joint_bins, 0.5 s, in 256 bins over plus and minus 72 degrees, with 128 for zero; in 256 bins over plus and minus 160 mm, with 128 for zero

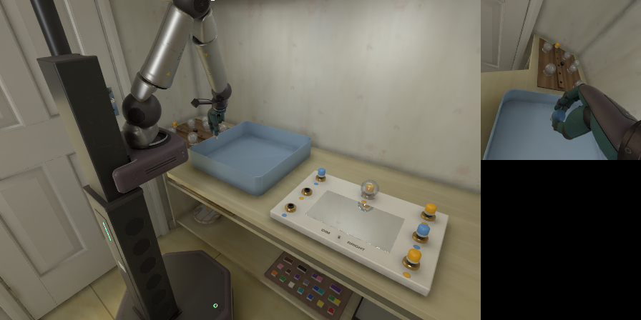R joints 48 35 44 128 43 19 -115, 402 59 153, 1 0 -100, 46 89 1, 17, tips 15 30 124, 24 61 125, 6 63 125, -10 42 56, -22 42 51. Torso joints 708. Base. Camera -306 -753 606, 63 60 -49, 66 -75 -5

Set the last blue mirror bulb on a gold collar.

150 130 113 115 103 162 111 7 128 128 128 128 128 128 128 128 128 128 129 127 128 128 128 128 128 128 128
